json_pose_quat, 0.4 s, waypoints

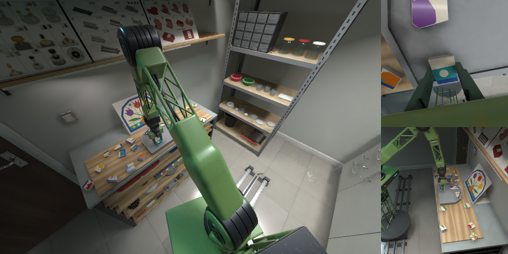R 711 188 936, 0 0 -100, 43 -90 0, 49. Base. Camera 16 167 1740, 67 -24 -70, -34 -94 0
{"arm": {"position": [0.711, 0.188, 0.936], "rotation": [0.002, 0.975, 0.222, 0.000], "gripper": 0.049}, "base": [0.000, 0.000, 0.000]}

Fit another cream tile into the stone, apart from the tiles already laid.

{"arm": {"position": [0.708, 0.188, 0.933], "gripper": 0.038}}
